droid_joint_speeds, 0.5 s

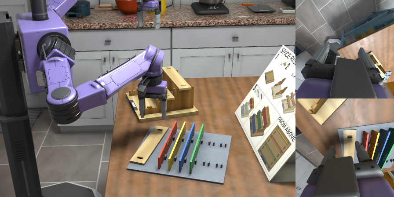R joints 138 109 49 126 -53 -127 11, 353 -431 81, 1 1 -100, 83 -55 0, 65. L joints 126 29 60 72 87 110 -151, 584 193 241, 0 0 -100, 50 -87 0, 94. Torso joints 693. Base. Camera -86 -1545 689, 32 85 -41, 93 -36 -2

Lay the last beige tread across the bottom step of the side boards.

[-0.07, 0.41, 0.11, -0.14, -0.23, -0.08, -0.26, 0.31, 0.00, 0.00, 0.00, 0.00, 0.00, 0.00, 0.00, 0.00, 0.000, 0.000, 0.000, 0.000]
